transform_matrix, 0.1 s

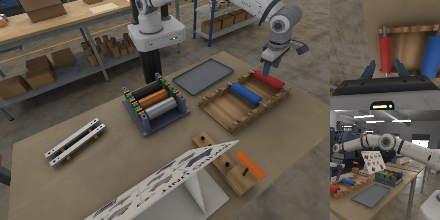R 740 337 101, -6 24 -97, 25 -94 -24, 56. Base. Camera 1176 -272 552, -66 17 -73, 35 93 -9
matrix: 0.966 0.250 -0.060 0.740 0.257 -0.937 0.236 0.337 0.003 -0.243 -0.970 0.101; gripper: 0.056
base: 0.000 0.000 0.000

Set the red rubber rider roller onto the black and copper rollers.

matrix: 0.977 0.207 -0.059 0.741 0.215 -0.945 0.246 0.338 -0.005 -0.253 -0.967 0.088
